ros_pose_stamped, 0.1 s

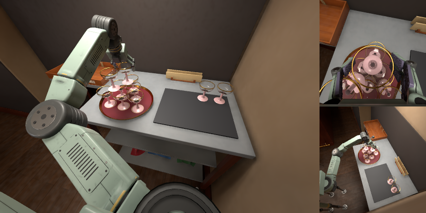R 771 429 208, 48 16 -86, 31 -95 0, 90. Camera 234 27 508, 68 24 -69, 33 -94 0
pose: {position: {x: 0.7712, y: 0.4289, z: 0.2084}, orientation: {x: -0.953, y: -0.153, z: -0.258, w: 0.042}}
gripper: {position: 0.0895}

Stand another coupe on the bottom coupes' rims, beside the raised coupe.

pose: {position: {x: 0.7712, y: 0.4289, z: 0.2074}, orientation: {x: -0.953, y: -0.153, z: -0.258, w: 0.042}}
gripper: {position: 0.0856}
